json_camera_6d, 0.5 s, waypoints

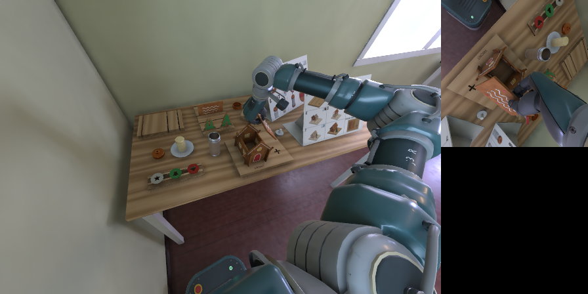R 173 -116 626, 55 17 82, -74 54 39, 1, tips 15 39 124, 20 55 125, 4 55 125, -10 40 66, -21 39 59. Base. Head -26 49. Camera 598, 0 -66 -75
{"arm": {"position": [0.173, -0.116, 0.626], "rotation": [0.377, 0.824, -0.423, -0.744, 0.541, 0.391], "gripper": 0.001, "thumb": [0.015, 0.039, 0.124], "index": [0.020, 0.055, 0.125], "middle": [0.004, 0.055, 0.125], "ring": [-0.010, 0.040, 0.066], "little": [-0.021, 0.039, 0.059]}, "base": [0.000, 0.000, 0.000], "head": [-0.458, 0.850]}

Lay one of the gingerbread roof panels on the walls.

{"arm": {"position": [0.172, -0.076, 0.639], "rotation": [0.474, 0.765, -0.435, -0.692, 0.630, 0.353], "gripper": 0.000, "thumb": [0.017, 0.060, 0.115], "index": [0.020, 0.042, 0.120], "middle": [0.005, 0.049, 0.122], "ring": [-0.010, 0.041, 0.066], "little": [-0.021, 0.039, 0.059]}, "base": [0.000, 0.000, 0.000], "head": [-0.457, 0.850]}
